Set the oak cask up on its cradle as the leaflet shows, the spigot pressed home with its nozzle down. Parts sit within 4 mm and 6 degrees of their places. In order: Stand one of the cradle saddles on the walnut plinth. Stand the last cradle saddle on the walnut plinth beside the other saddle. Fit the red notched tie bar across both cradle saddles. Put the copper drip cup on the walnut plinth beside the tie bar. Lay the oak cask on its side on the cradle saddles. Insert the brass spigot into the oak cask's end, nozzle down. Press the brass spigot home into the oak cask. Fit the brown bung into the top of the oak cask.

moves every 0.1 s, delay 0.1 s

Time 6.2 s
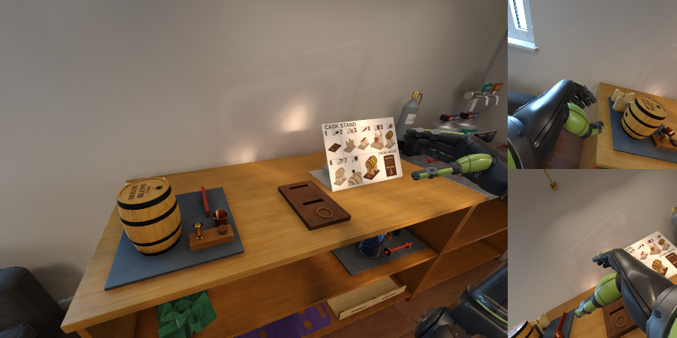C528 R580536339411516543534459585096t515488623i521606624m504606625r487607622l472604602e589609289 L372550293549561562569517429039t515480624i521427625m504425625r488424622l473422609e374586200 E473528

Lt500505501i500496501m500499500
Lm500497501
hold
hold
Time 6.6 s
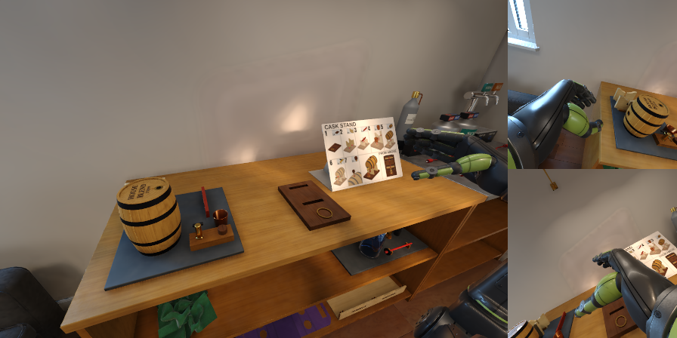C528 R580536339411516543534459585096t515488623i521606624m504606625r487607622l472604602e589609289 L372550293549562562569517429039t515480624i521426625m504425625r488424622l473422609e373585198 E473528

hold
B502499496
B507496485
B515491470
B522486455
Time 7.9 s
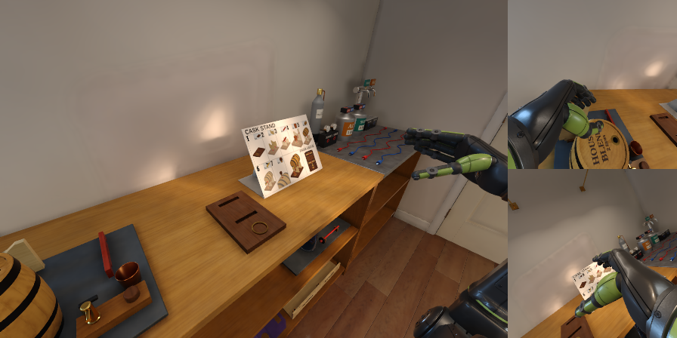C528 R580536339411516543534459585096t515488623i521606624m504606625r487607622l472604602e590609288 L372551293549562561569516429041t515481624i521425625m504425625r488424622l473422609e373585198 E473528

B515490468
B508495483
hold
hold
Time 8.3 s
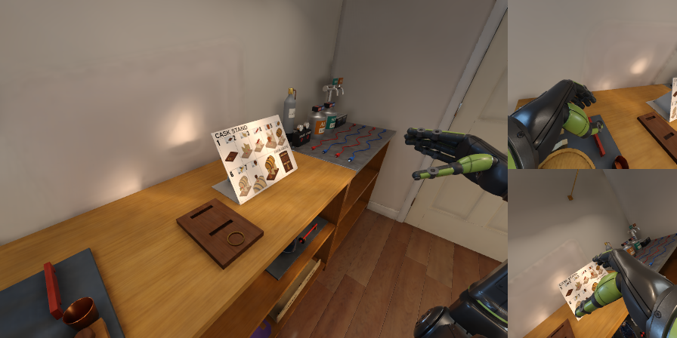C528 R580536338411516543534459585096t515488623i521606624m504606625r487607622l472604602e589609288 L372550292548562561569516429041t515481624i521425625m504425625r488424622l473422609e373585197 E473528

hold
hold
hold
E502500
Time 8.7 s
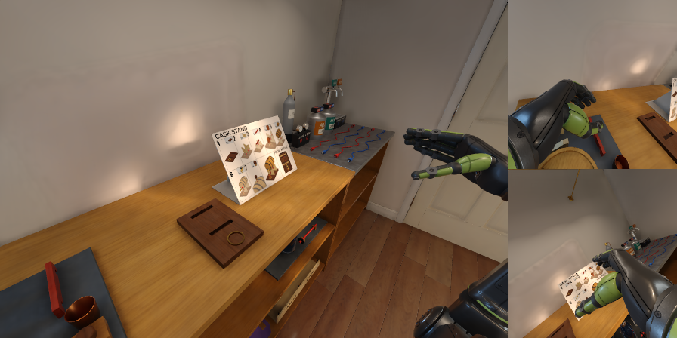C528 R580536339411516543534459585096t515488623i521606624m504606625r487607622l472604602e589609289 L372550293548562562569517429041t515481624i521425625m504425625r488424622l473422609e373585199 E473528

E518504
E547511
E582519
E610525
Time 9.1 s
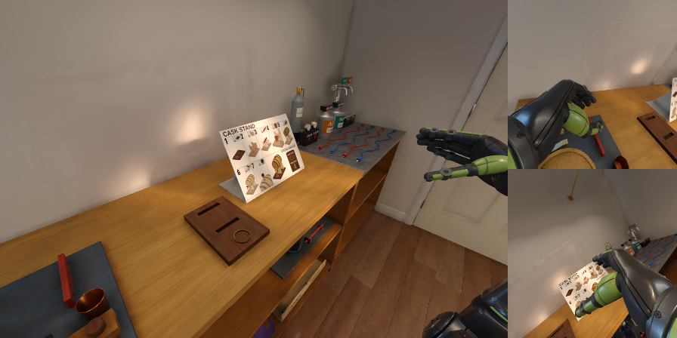C529 R587535333414516549539459582096t515488623i521606624m504606625r487607622l472604602e593608283 L377550301553562558564517425041t515481624i521425625m504425625r488424622l473422609e372585207 E477529

E624528
E620527
E600522
E565514
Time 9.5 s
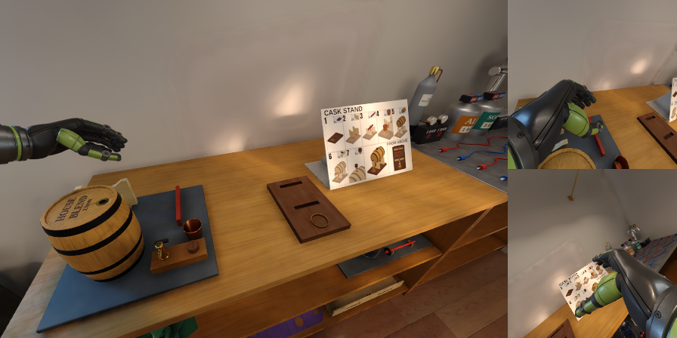C535 R628532279448516584573459554096t515488623i521606624m504606625r487607622l472604602e610606232 L427547350574562527521517404041t515481624i521425625m504425625r488424622l473422609e379582270 E505536

hold
hold
hold
hold
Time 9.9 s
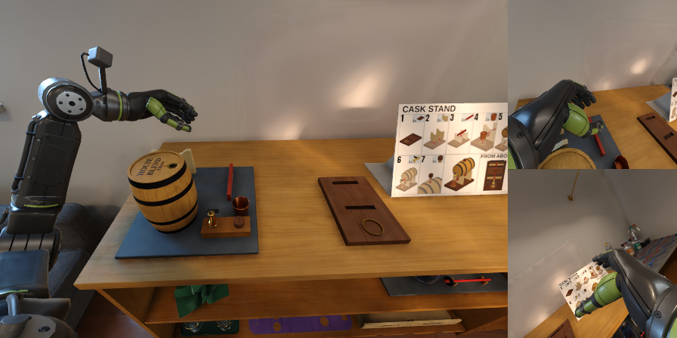C538 R637531250467516593584459537096t515488623i521606624m504606625r487607622l472604602e609604208 L456546364578562510499517401041t515481624i521425625m504425625r488424622l473422609e391581296 E518538

hold
hold
L487503504499500502500
L473506509498499503500
L462511513497499505500
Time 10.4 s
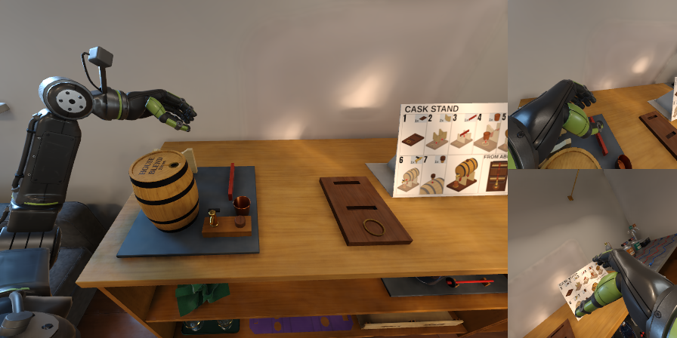C538 R637531249468516593584459536096t515488623i521606624m504606625r487607622l472604602e608604207 L453547365577564509498516401041t515481624i521425625m504425625r488424622l473422609e391580296 E518538

L457515514496499506500
L456519512496500507500
L457524510496500508500
L459528506496500509500
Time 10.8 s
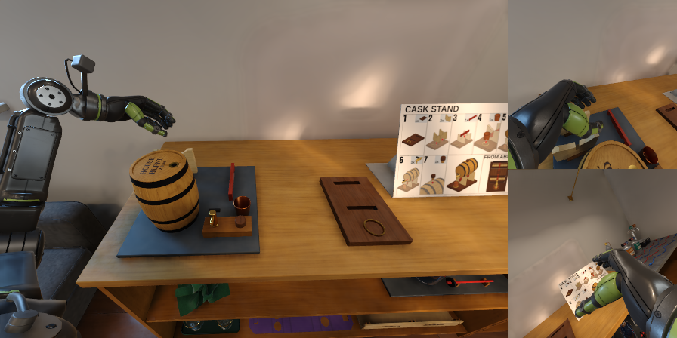C538 R637531249468516593584459536096t515488623i521606624m504606625r487607622l472604602e609604207 L435555370571571506498510401041t515481624i521425625m504425625r488424622l473422609e387578292 E518538

L463531501496501510500
L466535496496501510500
L470536494497501510500
L478531493497501509500
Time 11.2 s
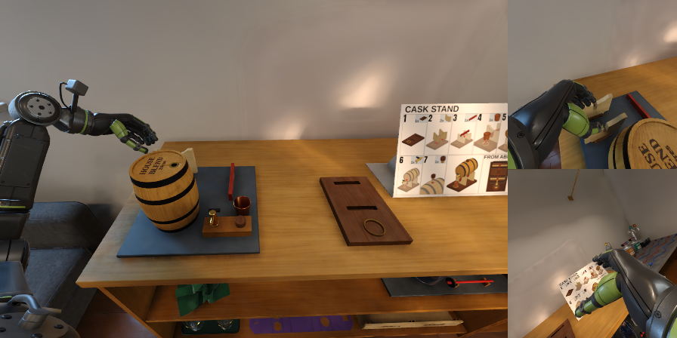C538 R637531249468516593584459536096t515488623i521606624m504606625r487607622l472604602e609604207 L419569370560580501496504400041t515481624i521425625m504425625r488424622l473422609e384578287 E518538

L486523495497501507500
L494512497498501504500
hold
hold
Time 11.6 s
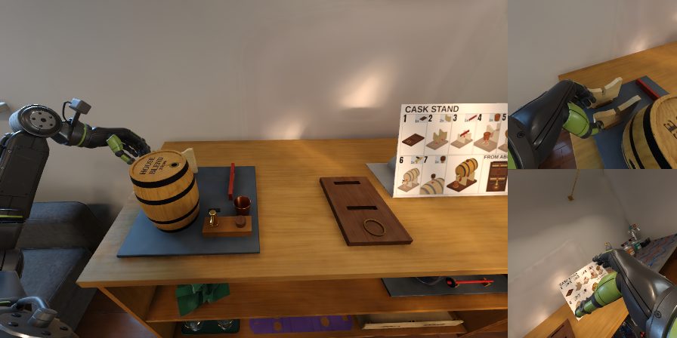C538 R637531249468516593584459536096t515488623i521606624m504606625r487607622l472604602e609604207 L413578368553584497494500400041t515481624i521425625m504425625r488424622l473422609e383581283 E518538

L501499500500500501500
hold
hold
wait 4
L505506500t500494500i500505500m500505500r500505500l500506500
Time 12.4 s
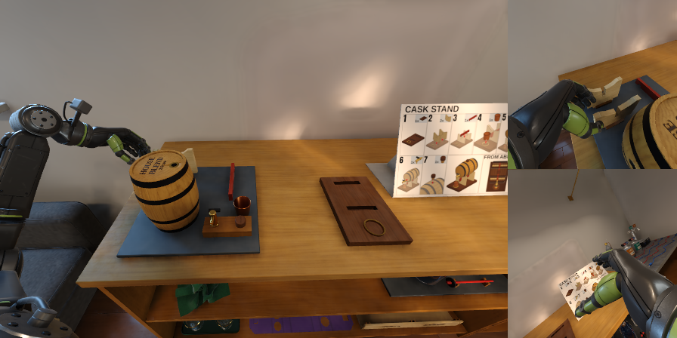C538 R637531249468516593584459536096t515488623i521606624m504606625r487607622l472604602e609604207 L413578368553585497494500400041t515481624i521425625m504425625r488424622l473422609e383580283 E518538

L510514499
L512518499i500505500m500505500r500505500l500506500
L512518499t500496500i500505500m500505500r500505500l500505500
L512518499t500496500i500505500m500505500r500505500l500505500
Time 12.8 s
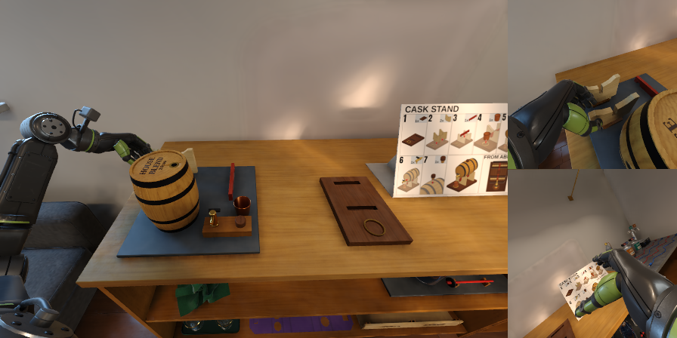C538 R637531249468516593584459536096t515488623i521606624m504606625r487607622l472604602e609604207 L416583368553585497494500400031t515475624i521430625m504430625r488429622l473428609e384584282 E518538

L513518499i500505500m500505500r500505500l500505500
L511516499t500496500i500505500m500505500r500505500l500505500
L509512499t499496500i500505500m500505500r500505500l500504500
L505507500t499496500i500505500m500505500r500505500l500504500
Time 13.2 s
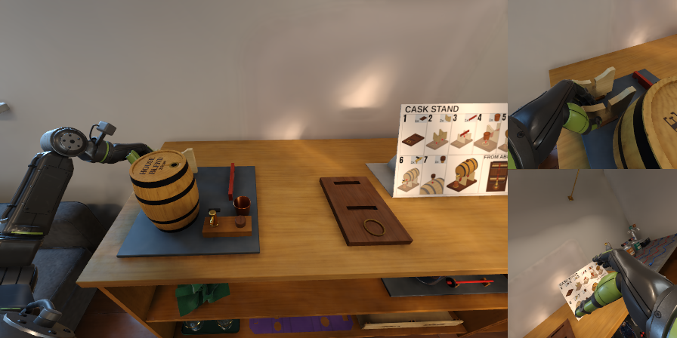C538 R637531249468516593584459536096t515488623i521606624m504606625r487607622l472604602e609604207 L421591367553585497494500400020t516471624i521436625m504436625r488436622l473435609e386589280 E518538

Lt500496500i500506500m500505500r500505500l500504500
Lt500495500i500506500m500505500r500505500l500504500
Lt500500499i500500499m500505500r500506500l500504500
Lt501494498i500504498m500501499r500506500l500506500
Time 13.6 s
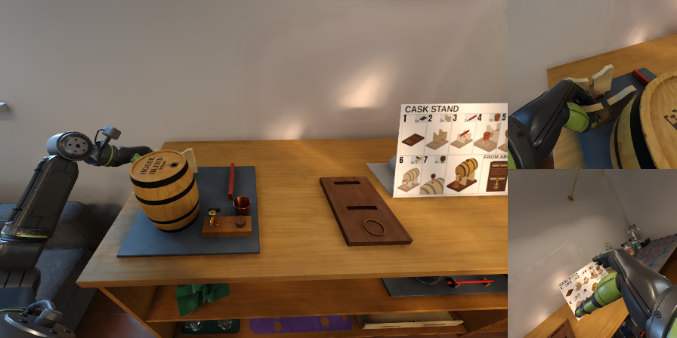C538 R637531249468516593584459536096t515488623i521606624m504606625r487607622l472604602e609604207 L423593367553585497494500400012t515468625i521442626m504442626r488442622l472440609e387590280 E518538

Lt501484495i499508497m500502498r500504500
Lt502476492i499511497m500503498r500503499
Lt502475491i499512496m500505498r501505498
Li500513495
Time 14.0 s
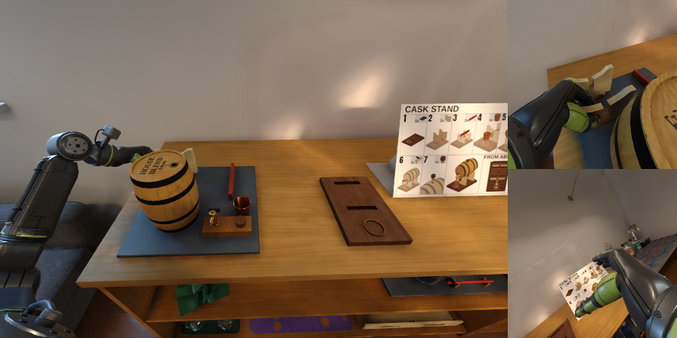C538 R637531249468516593584459536096t515488623i521606624m504606625r487607622l472604602e609604207 L423593367553585497494500400010t515467624i521442626m504443625r487445623l472446609e387590280 E518538

Lt502477491m501506497r501506497
hold
L500498499
L500492499
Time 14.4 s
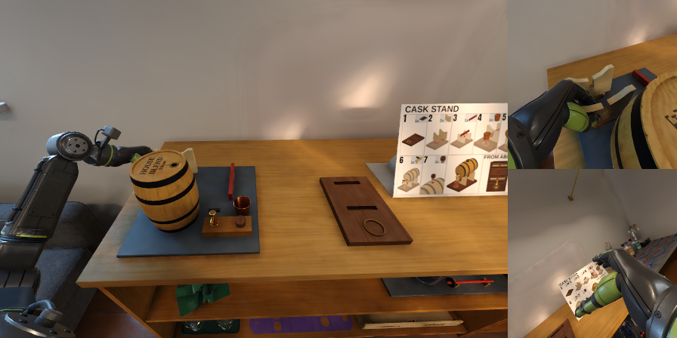C538 R637531249468516593584459536096t515488623i521606624m504606625r487607622l472604602e609604207 L423593367553585497494500400009t516467624i522443626m505443625r487445622l472446609e387590280 E518538

L500485500
L500482500
L500482500
L501488500
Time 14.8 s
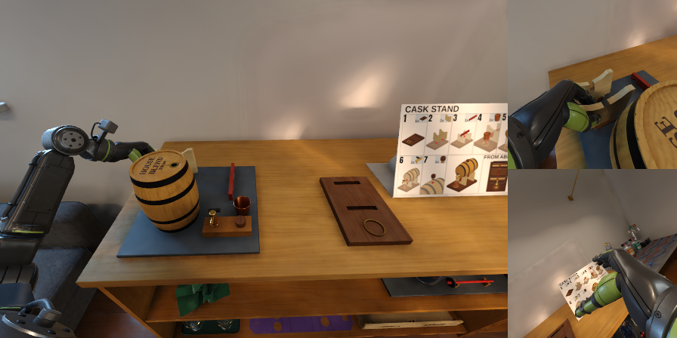C538 R637531249468516593584459536096t515488623i521606624m504606625r487607622l472604602e609604207 L423588367553585497494500400009t516466624i522442626m505443625r487446622l472446609e386588281 E518538

hold
hold
hold
hold
L502486502500498500500
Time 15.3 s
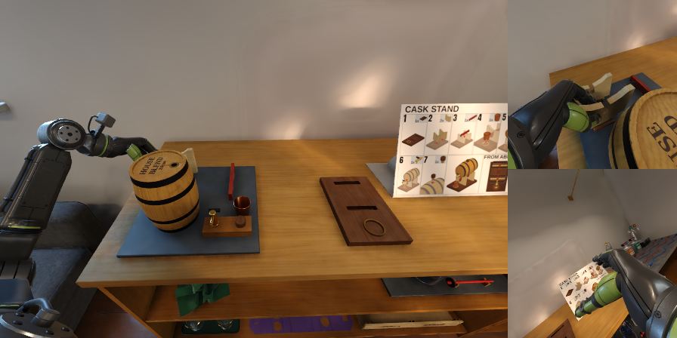C538 R637531249468516593584459536096t515488623i521606624m504606625r487607622l472604602e609604207 L423585367553585497494500400009t516466624i522442626m505443625r487446622l472446609e385586282 E518538

L506471504500497500500
L512459507499496501500t500477491i498514495m500505498r501504498
L519454509498495502500
L523452510499495502500e508469530
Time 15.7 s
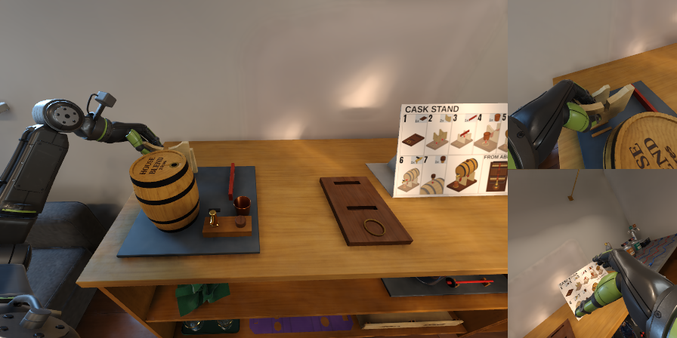C538 R637531249468516593584459536096t515488623i521606624m504606625r487607622l472604602e609604207 L427573370552586498499499400009t516466624i521442626m505443625r488446622l472446609e384579286 E518538

L527453510499495501500e517477534
L531454509499495500500
L534456507500496501500
L537458506500496501500
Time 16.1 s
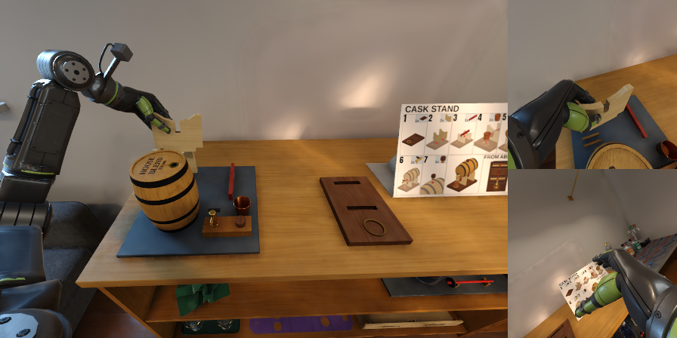C538 R637531249468516593584459536096t515488623i521606624m504606625r487607622l472604602e609604207 L438553374550587500507496400009t516466624i521442626m505443625r488446621l472446609e390568301 E518538

L540461505500496500500t499478492r500503499
L542464503500497500500e531476526
L544468502501497501500e528472521
L546472501501497500500e526472517
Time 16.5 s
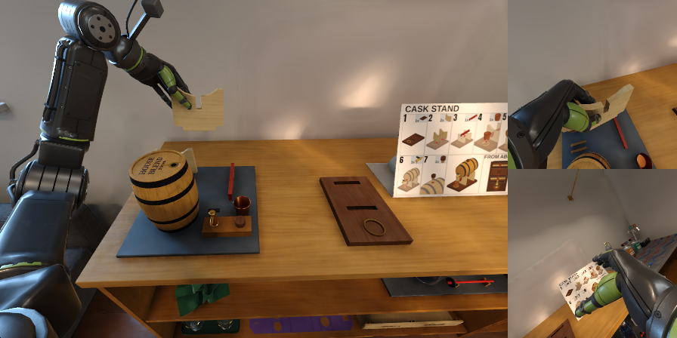C538 R637531249468516593584459536096t515488623i521606624m504606625r487607622l472604602e608604207 L456538376549587502512496401009t516466624i521442626m505443625r487446622l472446609e404558314 E518538

Re500500500 L548475500501498500500e528473515
L549480499501498500500e531477514
L550484498
L552488497501499499500
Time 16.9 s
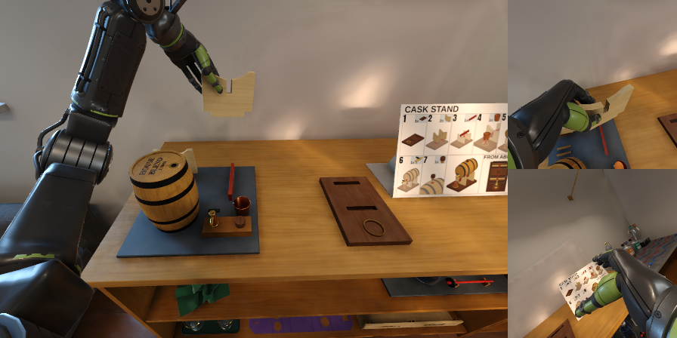C538 R637532249468516593584459536096t515488623i521606624m504606625r487607622l472604602e608605207 L477529376548588505515497401009t516466624i521442626m505443625r487446622l472446609e417547321 E518538

L552492496502499499500
L552496495
L552500494502500499500t498478491r501504498
L552504494503500499500
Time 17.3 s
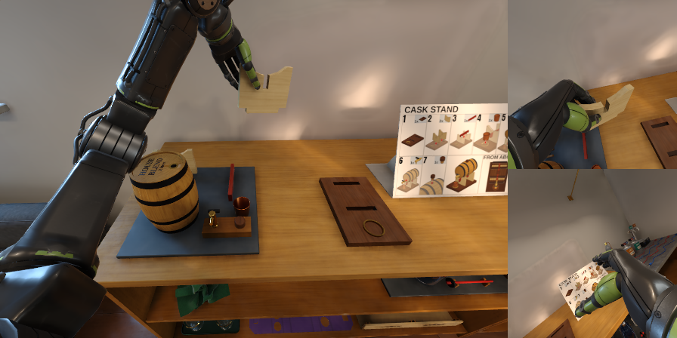C538 R637532249468516593584459536096t515488623i521606624m504606625r487607622l472604602e608605207 L500527375548587507516498401009t516466624i521442626m505443625r487446622l472446609e433542326 E518538

L550508493503500499500
L549512493503501499500
L548516493503501498500e528504500
L547520494503502498500
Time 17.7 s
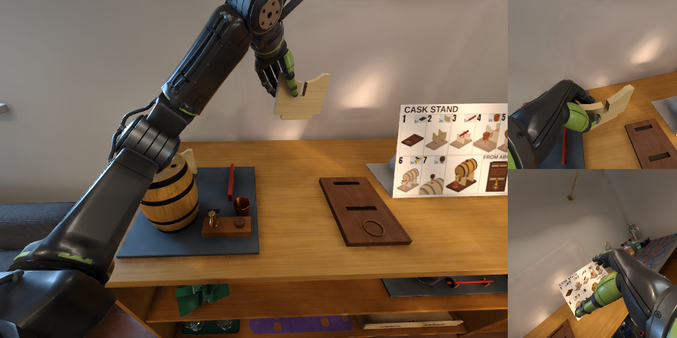C538 R637532249468516593584459536096t515488623i521606624m504606625r487607622l472604602e608605207 L523531372549586510516502401009t515466624i521442626m505443625r488446622l472446609e448543327 E518538

L545522494503502499500
L544526494504503499500
L542529494505503498500
L539533494505503498500
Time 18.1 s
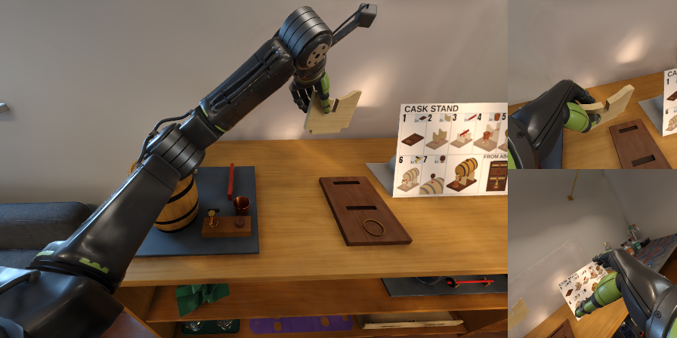C538 R637532249468516593584459536096t515488623i521606624m504606625r487607622l472604602e608604207 L544541370551585512512507401009t515466624i521442626m505443625r488446622l472446609e459546326 E518538

L537535495505504498500
L534538497505505498500
L531540498505505498500e512521495
L527543499506505498500
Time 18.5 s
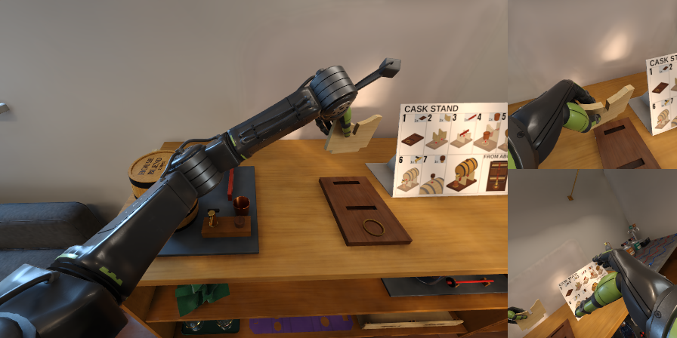C538 R637532249468516593584459536096t515488623i521606624m504606625r487607622l472604602e608604207 L560558369554583515506514401009t515466624i521442626m505443625r488446622l472446609e467556324 E518538

L523545500507506498500
L518548502507508498500
L514547503508508497500
L507541504508507498500e494522496
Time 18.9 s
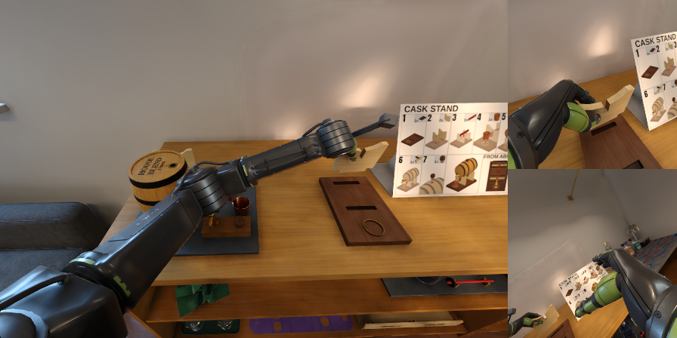C538 R636532249468516593584459536096t515488623i521606624m504606625r487607622l472604602e608605207 L570578370557580518496524403009t515466624i521442626m505443625r488446622l472446609e470568322 E518538

L502530503507507498500e493516498
L499515502
hold
L499498500
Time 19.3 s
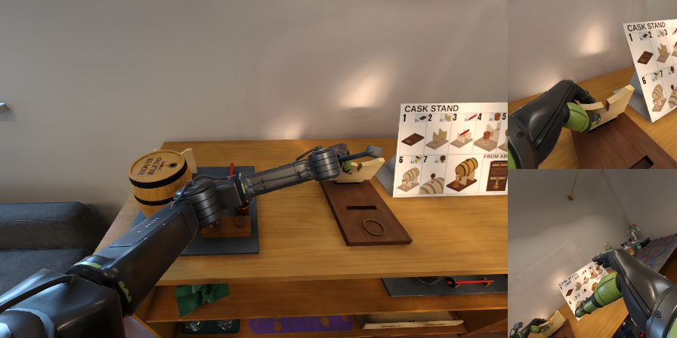C538 R636531249468516593584459536096t515488623i521606624m504606625r487607622l472604602e608604207 L572590371560577520490532406009t515466624i521442626m505443625r488446622l472446609e467576320 E518538

hold
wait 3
Lt497479492i500515494m500504498r500503498
L497497499
hold
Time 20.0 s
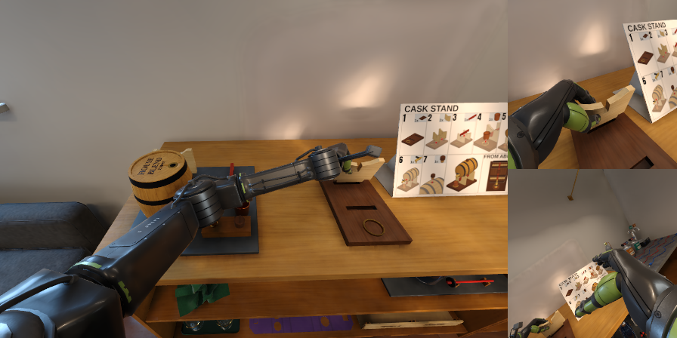C538 R636531249468516593584459536096t515488623i521606624m504606625r487607622l472604602e608604207 L572590371560577520490532406009t515466624i522442626m504443625r487445622l472446609e467576320 E518538

hold
hold
L497499499501499499500
L496500498503497498500
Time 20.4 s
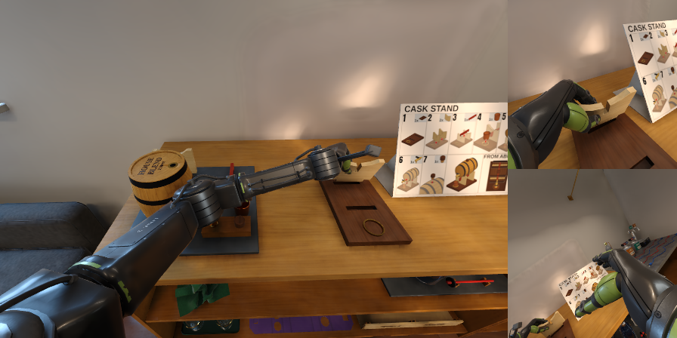C538 R637531249468516593584459536096t515488623i521606624m504606625r487607622l472604602e608604207 L572589371560577520490532406009t514467624i522443626m504443625r487445621l472446609e467576320 E518538

L496502498502498498500
L497504498t499478492i498513495l501501500
L496504497
L495503497497500500500
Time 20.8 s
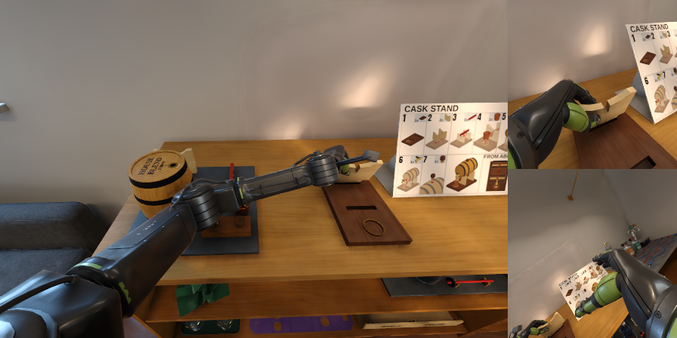C538 R637531249468516593584459536096t515488623i521606624m504606625r487607622l472604602e608604207 L571591371561576523493534406009t514467624i522443626m504443625r487445621l473446609e466578320 E518538

L497502503491499501500
L499501510486499502500
L501503513484499503500
L501504513484500502500
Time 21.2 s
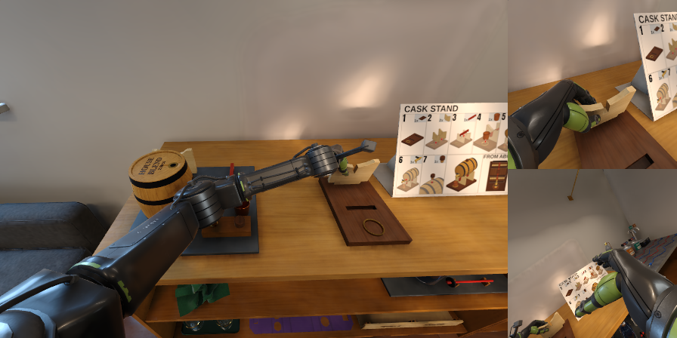C538 R637531249468516593584459536096t515488623i521606624m504606625r487607622l472604602e608604207 L570593373559580512493520402009t514467624i521443626m504443625r487445621l473446609e467576320 E518538

L500502508489500501500
L499503504494500501500
hold
hold
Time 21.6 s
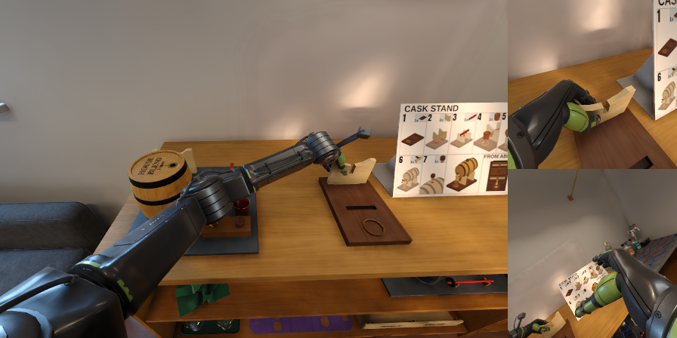C538 R636531249468516593584459536096t515488623i521606624m504606625r487607622l472604602e608604207 L571595376558582500493505400009t514467624i521442626m504443625r487445621l473446609e472572320 E518538

Lt500478491i499514494r501503499
hold
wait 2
Lt500483495i499511496m500503499r500502499
Lt500494499i500504499m500501500r500501500
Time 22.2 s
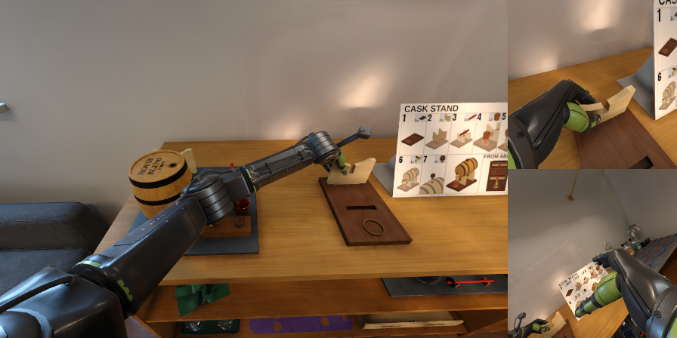C538 R636531249468516593584459536096t515488623i521606624m504606625r487607622l472604602e608604207 L571595376558582500493505400009t515466624i522442626m504443625r488445621l473446609e472572320 E518538

Lt500501500i500499500m500499500r500499500l500499500
Lt500503500i500497500m500497500r500497500l500496500
Lt499504500i500495500m500495500r500495500l500494500
L499499499t500515499i500482499m500484500r500486500l500479500
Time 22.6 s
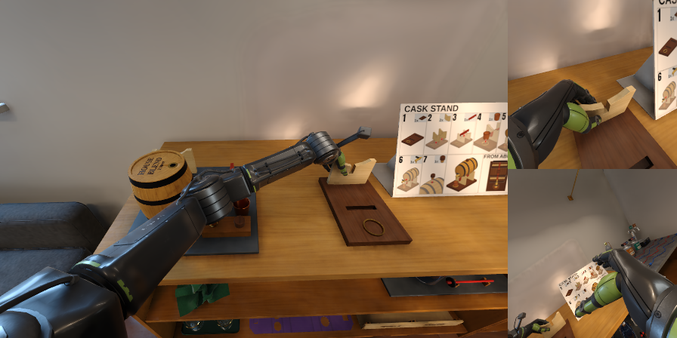C538 R636531249468516593584459536096t515488623i521606624m504606625r487607622l472604602e608604207 L571595376558582500493505400014t515469625i522440626m504441625r487443621l473444609e472572320 E518538

Lt500512500i500485500l499481500
Li499491500r500487500
Lt500501500l500495500
hold
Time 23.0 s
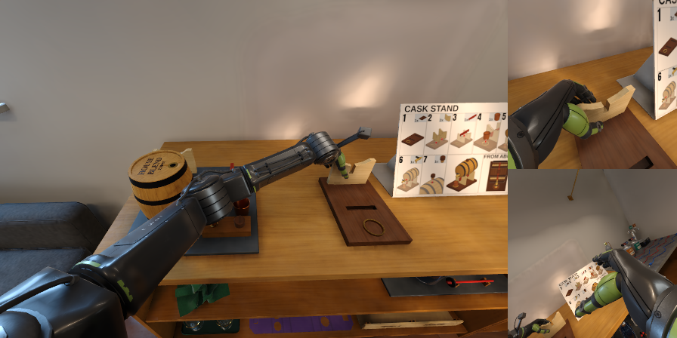C538 R636531249468516593584459536096t515488623i521606624m504606625r487607622l472604602e608604207 L571595376558582500493505400042t515482624i521424626m504426625r487427622l472424609e472572320 E518538

hold
Li500501500
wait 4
L498497500
L495489500
L492479500
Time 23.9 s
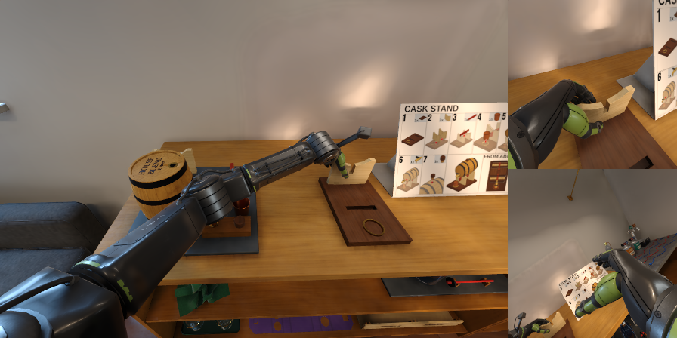C538 R636531249468516593584459536096t515488623i521606624m504606625r487607622l472604602e608604207 L571594376558582500493505400041t515481624i521425626m504426625r487425622l473423609e472572320 E518538

L491473500e494486506
L490471500499499501500
L485465503497498505500
L481458507495498508500
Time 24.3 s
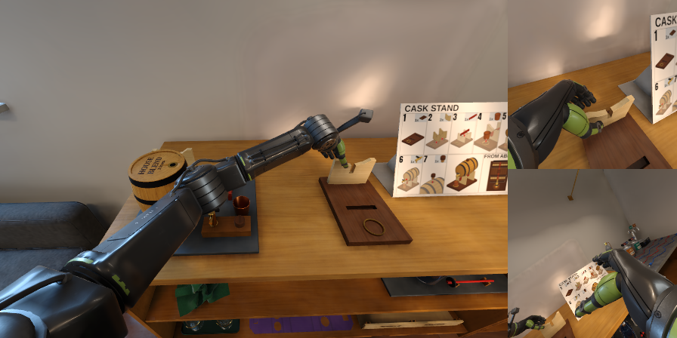C538 R636531249468516593584459536096t515488623i521606624m504606625r487607622l472604602e608604207 L567583376556583500494504400041t515481624i521425626m504426625r487425622l473423609e469567322 E518538

L475456510494498509500
L469458511494498509500
L463461512494498508500
L459465512495498507500
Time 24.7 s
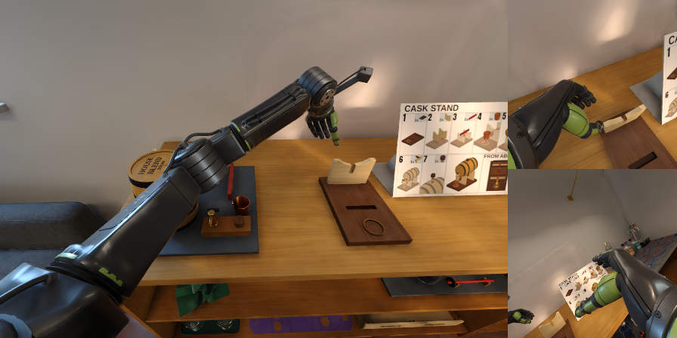C538 R637531249468516593584459536096t515488623i521606624m504606625r487607622l472604602e608604207 L555565380545589494497494400041t515481624i521426626m504426625r487425622l473423609e470553324 E518538

L456469512496498506500
L454473511497499506500e482479503
L452478511497499505500e477482503
L450481510497499504500
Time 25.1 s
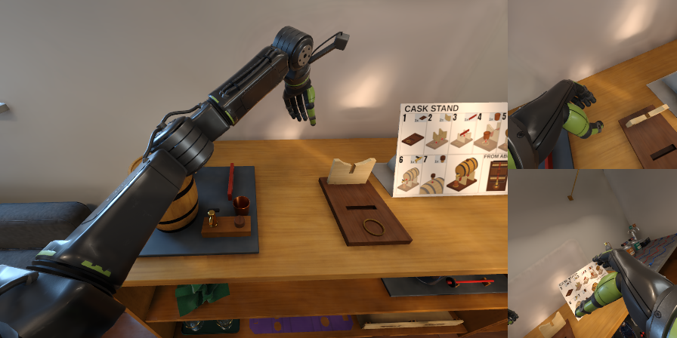C538 R637531249468516593584459536096t515488623i521606624m504606625r487607622l472604602e608604207 L536553385537592489500488401041t515481624i521426626m504426625r487425622l473423609e464543325 E518538

L448485509498499503500
L448487507499499502500
L447491506499499502500
L447494506
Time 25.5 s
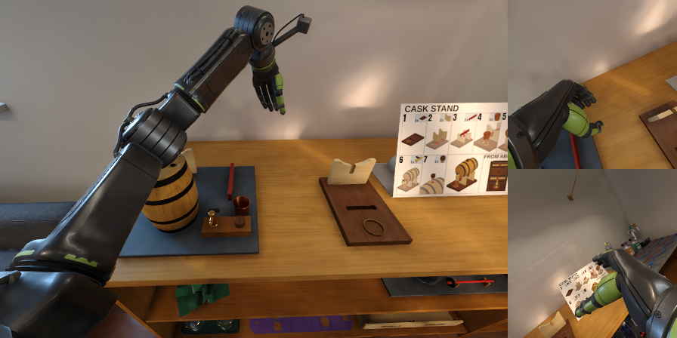C538 R637531249468516593584459536096t515488623i521606624m504606625r487607622l472604602e608604207 L514547389534593487503486401041t515481624i521426626m504426625r487425622l473423609e452539326 E518538

L447497505499500501500
L446500504
L446502503e462507495
L446504502500500499500e461509493
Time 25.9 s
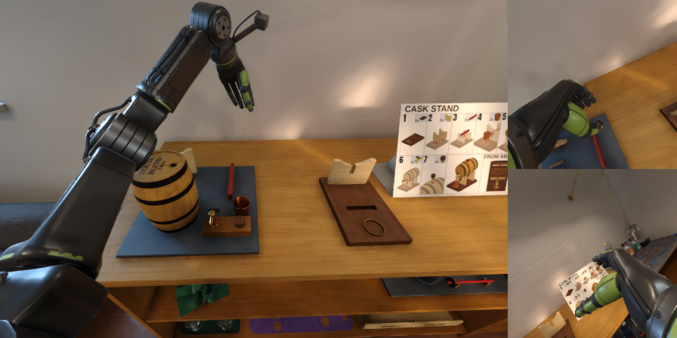C538 R637531249468516593584459536096t515488623i521606624m504606625r487607622l472604602e608604207 L491546391533593487503485401041t515481624i521426626m504426625r487425622l473423609e437541326 E518538

L446506502e463511491
L446508501501501498500e463511490
L447512500501501498500e462512487
L448513499502501498500
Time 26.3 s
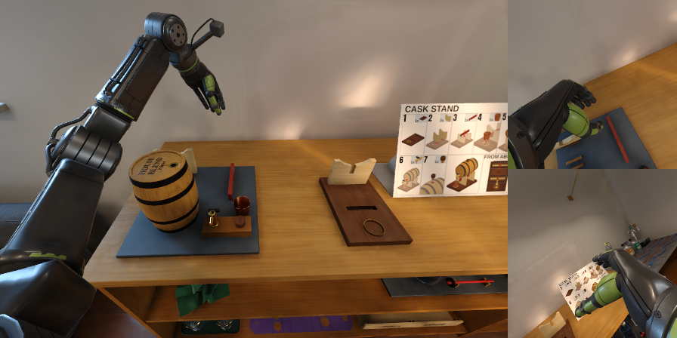C538 R637531249468516593584459536096t515488623i521606624m504606625r487607622l472604602e608604207 L468550392535593487502486401041t515481624i521426626m504426625r487425622l473423609e420546322 E518538

L448514499502501497500
L448517498502501497500
L449519497502501496500
L451520496502501496500
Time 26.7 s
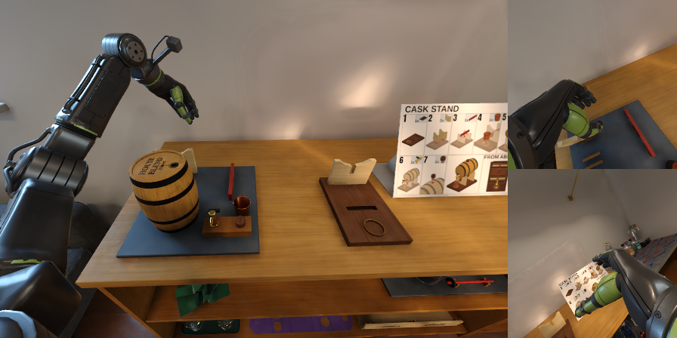C538 R637531249468516593584459536096t515488623i521606624m504606625r487607622l472604602e608605207 L446557392538592490500489401041t515481624i521426626m504426625r487425622l473423609e405552315 E518538

L451522495503501495500
L452525495504501495500
L454527494504501494500
L457528494504501493500
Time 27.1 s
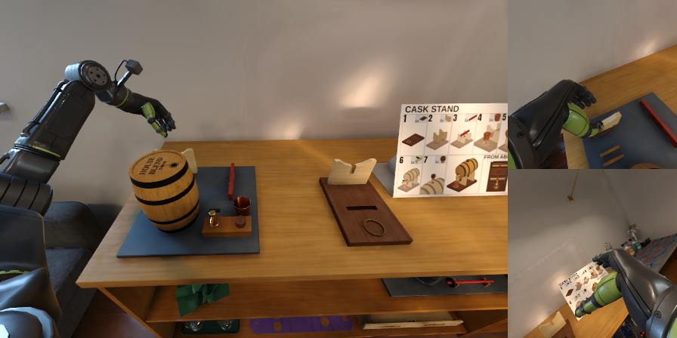C538 R637531249468516593584459536096t515488623i521606624m504606625r487607622l472604602e609605207 L426568390545589494498494400041t515481624i521426626m504426625r487425622l473423609e392558304 E518538

L465525494504501493500
L476520495504501494500
L488512497503501497500
hold
